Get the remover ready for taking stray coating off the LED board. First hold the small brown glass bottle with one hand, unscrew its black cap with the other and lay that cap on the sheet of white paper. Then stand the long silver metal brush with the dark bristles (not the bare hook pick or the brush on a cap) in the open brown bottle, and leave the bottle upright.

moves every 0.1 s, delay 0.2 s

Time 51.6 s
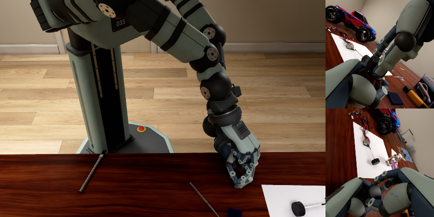C541 R547646368500600500567500426021t516522604i525556605m504554604r492535548e475555402 L545656359467510406406500533000t513467599i517461601m504465599r490464599e538614469

R500499502500494499500t501544473i494470486r499501499
Lr500501500
hold
hold
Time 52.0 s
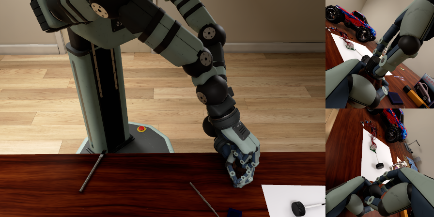C541 R547646368500600499577499436020t519522604i522558606m502553604r492536547e473554400 L545656359467510406406499533000t513468600i517461601m504466599r491465598e538614469

R501498503500492500500
R501498504500485500500t499544473i496469485
R501498503500488500500
R500499503501495500500t496543473i496468485
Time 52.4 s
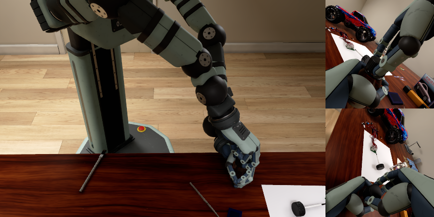C541 R547646368500600499580499440020t519523604i520558606m502553604r491536547e472554399 L545656359467510406406500533000t513467600i517461601m504465599r491464599e538614469

hold
R501498504
R501498504500498500500
R501499505500491500500t494543473
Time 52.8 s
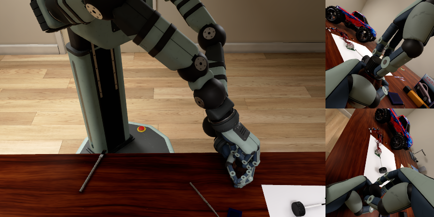C541 R547646368500600499585500448020t520523604i520559606m502552604r491536547e471554398 L545656359467510406406500533000t513467600i517461601m504465599r491464599e538614469

R501499505501485500500
R501499505501488500500
hold
hold
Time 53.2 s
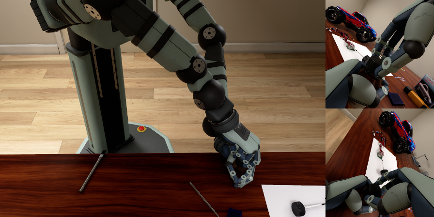C541 R547646369500600499590500456019t521524603i520559606m501552604r491536547e470555397 L545656360468510406405500532000t513467600i517461601m504465599r491464599e538614469

R501499506501491500500
R500499506501485500500
R500499506501488500500
Ri496466484
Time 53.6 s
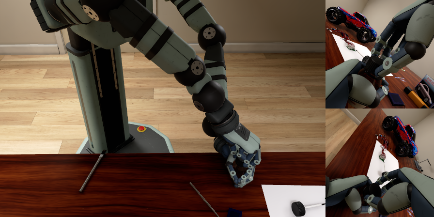C541 R547646369500600498593500462019t522524603i520560606m501551604r491536547e469555396 L545656360468510406405500532000t513467600i517461601m504465599r491464599e538614469

hold
hold
R501499508502490500500
R500499508501485500500
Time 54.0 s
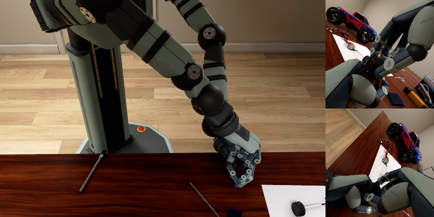C541 R547646369500600498595499470018t524525603i520560606m501550603r491536547e469555395 L545656360468510406405500532000t513467600i517461601m504465599r491464599e538614469

R500499508501487500500
hold
hold
Ri496465483m502495496
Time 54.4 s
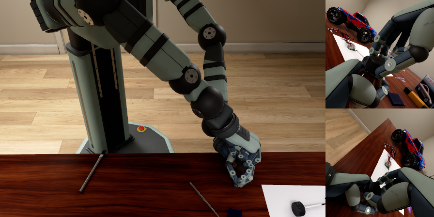C541 R547646368500600498598499481017t526526603i520561606m502549603r491536547e468556394 L545656360469509405405500531000t513467600i517461601m504465599r491464599e538614469

Rm499509499
Rm499511498
Rt488538475i496463482m501511498
Rt497537473m504500497
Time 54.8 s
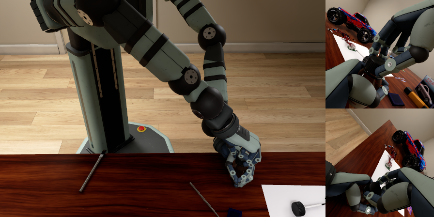C541 R547646369500600498598499482017t526528602i519562606m501552603r491536547e468556394 L545656360469509405405500531000t513467600i517461601m504466599r491464599e538614469

Rt504532476i498487491m505486497 Lt504476488
hold
hold
hold
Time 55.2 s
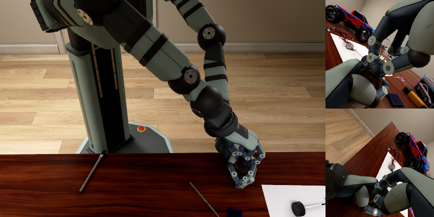C541 R546646372500600500599500485005t510536599i518537597m500571603r491536547e468556394 L546656359466510406406499534000t513467600i517461601m504465599r491465599e538613468

R501497500t504525484i499492495m501489498
R499497503t500509496i500498499m500496500
R500493503t500499500i501501500m500501500
R501489501t500498500i501502500
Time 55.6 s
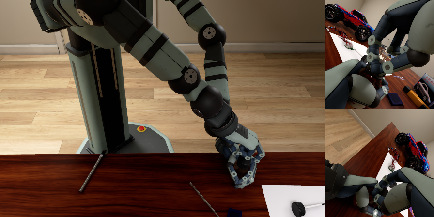C541 R546646372500600500599500485004t510536599i517537597m502569603r491536547e468556394 L545656359466510407406499534000t513467600i517461601m504466599r491465599e538613469

R501487500t500499499m500501500
R500487500i500502500m500502500
R499490501t500495501i501507503m500504500r500499502
R499494501t502485503i502517506m501508501r500499504
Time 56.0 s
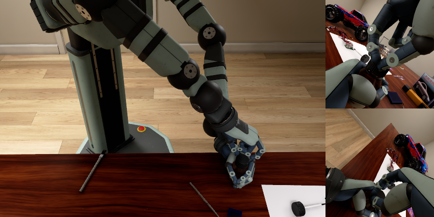C541 R547643373500600499599500485010t509532600i518538597m502570604r491536547e467553395 L544656359466510407406499534000t513467600i517461601m504465599r491465599e538613469

R500497497t503482504i502522506m502509501r501499504
R500498493t503485503i500519504m503506501r501499505
R500499492i500512503m502502501r500499504
R500499493t501496501i500506501m501499500r500499504
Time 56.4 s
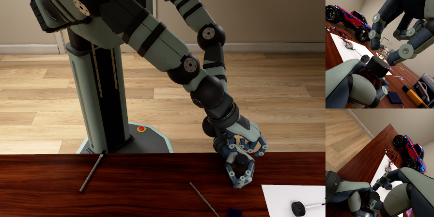C541 R547640372500600499599500485033t511520602i520554603m503578605r491535550e466552395 L544656359466510406406500534000t513467600i517461601m504465599r491464599e538614469

R500499496i500503500m500498500
Rt500499500m500497500
Ri500501500
Rm500497500
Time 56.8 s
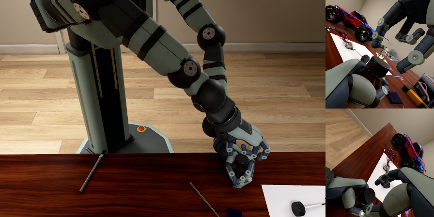C541 R547640369500600500599500485048t512512604i520566605m505579605r492534555e466553395 L544656359466510406406500534000t513467600i517461601m504465599r491464599e538614469

Rm500497500
Rm500497500
R500500501m500497500
R500500502m501497500
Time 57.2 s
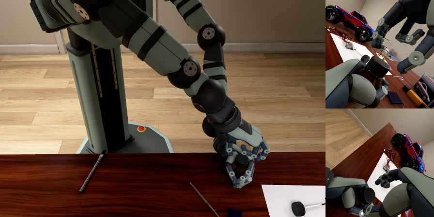C541 R547640368500600500599500485048t512511604i520567605m505576605r492534555e466553395 L544656359467510406406500534000t513467600i517461601m504465599r491464599e538614469

Rm501497500
Rm500497500
R500499501m500497500
Rm500497500 Li498524484r500501500
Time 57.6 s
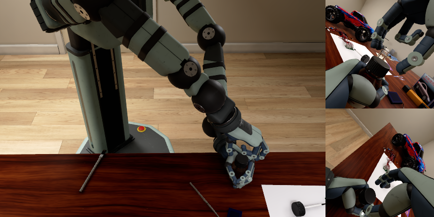C541 R547640369500600500599500485046t512511604i520567605m506572605r492534555e467553395 L544656359467510406406500534000t513467600i517461601m504465599r491464599e538614469

R500500501500512500500
R500500501501534500500e508495510
R500500502501547500500m500499500
R499501502500551500500
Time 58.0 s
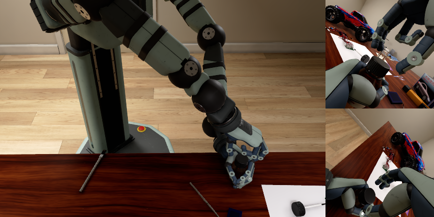C541 R547641368500600500598500478044t512511604i520567605m505569605r492534555e467553395 L544656359467510406406500534000t513467600i517461602m504465599r490464599e538614469

R500503502499542500500
R501506501499528500500
R500510500500515500500
R500511500
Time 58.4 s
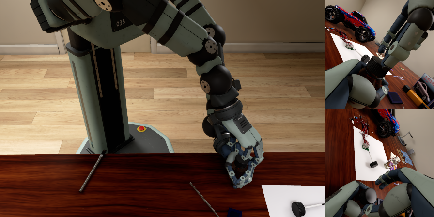C541 R547641369501600500563500422044t512511604i520567605m505568605r492534555e475552404 L544656359466510406406500534000t513467600i517461602m504465599r490464599e538614468

R499509500
hold
hold
hold
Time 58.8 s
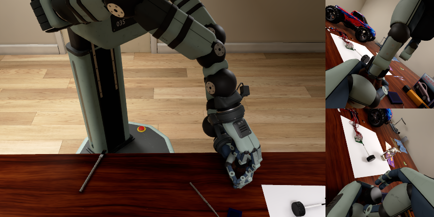C541 R548646368501600500552500414044t512511604i520567605m505568605r492534555e479557405 L544656359467510406406500534000t513467600i517461602m504465599r490464599e538614469

hold
hold
hold
hold
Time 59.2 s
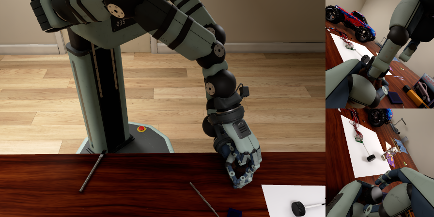C541 R548646368500600500552500415044t512511604i520567605m505568605r492534555e479557405 L545656359467510406406500534000t513467600i517461602m504465599r490464599e538614469

R498500500t500503500i500497500m500497500
Rt500505500i500495500m500495500
R498499500m500495500
Rt500504500i500496500m500495500
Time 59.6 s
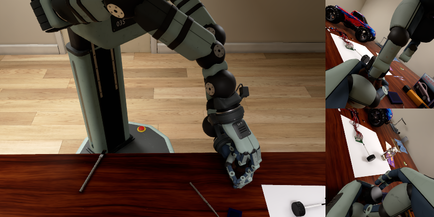C541 R547646368501600500552500415041t512513604i520566605m505566605r492534555e479557405 L545656359466510406406500534000t513467600i517461602m504465599r490464599e538614469

Rt500503500i500495500m500495500
Rt500503500m500495500
Rt500503500i500496500m500495500
Rt500498500i500496500m500495500
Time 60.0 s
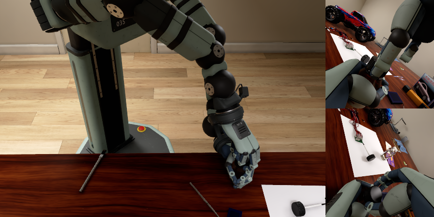C541 R547646368500600500552500415030t512517604i520560605m505560605r492534555e479557405 L545656359466510406406500534000t513467600i517461602m504465599r490464599e538614469

Rt500498500i500496500m500497500 Li498524483r501503499
Rt501511498i499496499m500496498
Rt503532490i498487496m499487494r500500498
Rt506546476i497478490m499478488
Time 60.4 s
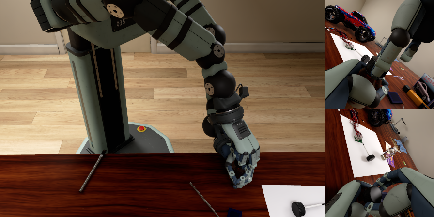C541 R547646368501600500552499415028t512516604i520557605m505556606r492534555e479557405 L544656359466510406406500534000t513467600i517461602m504466599r491464600e538614469

Rt507547472i497475489m499477487r500500497
Rt508547471i495473487m500476486
Ri496472487r500500498
Rr500500498
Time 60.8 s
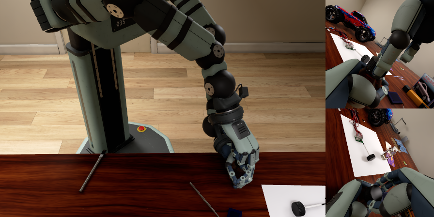C541 R547646368500600500552500415022t511521604i518557605m503553604r492534553e479557405 L545656359466510406406500534000t513467600i517461601m504466599r491464600e538614469

R500499501500499500500r500500498
R500499501500493500500
R500499501500487500500r500501498
R499499501500484500500
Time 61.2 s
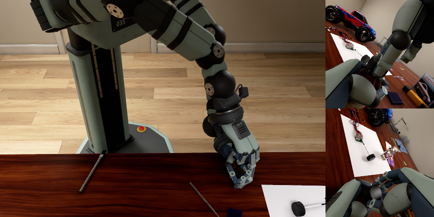C541 R547646368500600500553500415021t512521604i522556605m504553604r492534550e479557405 L545656359467510406406500533000t513467600i517461601m504466599r491464600e538614469

R500499502500483500500
R501499502499483500500t505547470m500478488r500501498
R501498503500484499500
R501498503500489499500
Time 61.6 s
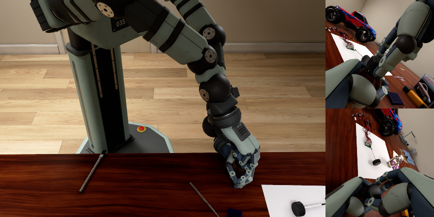C541 R547646368500600500571500429021t517521604i522557605m504552604r492535548e475555402 L545656359467510406406500533000t513467600i517461601m504466599r491464600e538614469

R500499503t500547470i494470486m500481488r500501500
hold
hold
R501499504500497500500t497547470
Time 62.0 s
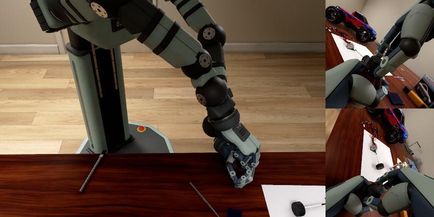C541 R547646368500600499578499438020t520521604i521557605m504550604r492536547e473554400 L545656359467510406406500533000t513467600i517461601m504466599r491464600e538614469

R502499505501494500500
R502499505501493500500
R502499505501493500500
Rt496547471m499481489
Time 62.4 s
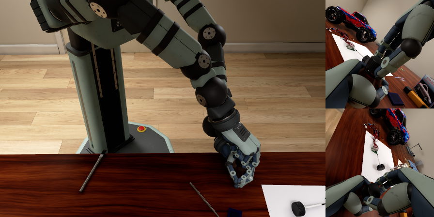C541 R547646368500600499581500441020t520521604i521557605m505550604r492536547e473554400 L545656360468509406405500533000t513467599i517461601m504466599r491464600e538614469

hold
Rt494546471m499482489
hold
R502499506500497499500
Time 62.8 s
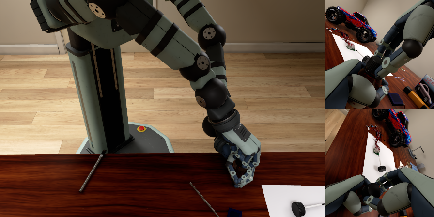C541 R547646368499600499583500444020t521521604i521558606m505550605r492536547e472554399 L545656360468509406405500532000t513467599i517461601m504466599r491464600e538614469

R502499507500491499500
R502499508501486500500
R502499507501489500500
Rt503542473i494465482m498483491
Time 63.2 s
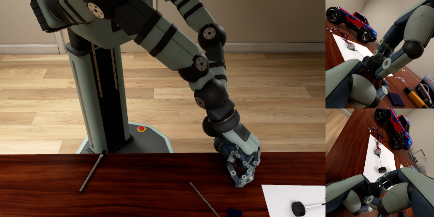C541 R547646368500600498586499450019t518522604i520558606m505550604r492536547e472554399 L546656360468509406405500532000t513467599i517461601m504466599r491464600e538614469

Rt514527481i496475487m498483491 Lt505471482i498520487r500502499
Ri496477488m497481491
R496501507t514516489m497480488
Rt514516489i496479489m497479488
